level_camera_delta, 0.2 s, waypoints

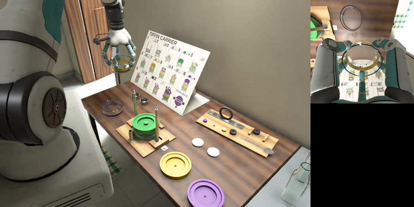R -164 412 921, 0 100 1, 27 0 96, 90, tips 0 -52 146, 50 -16 146, 31 43 147, -32 43 147, -50 -16 147. Base. Camera 1384, -2 57 82, 100 3 0

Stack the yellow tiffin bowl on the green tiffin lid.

R522491452499500500485t500512498i482506496m489484496r511484496l518506496 B500500500
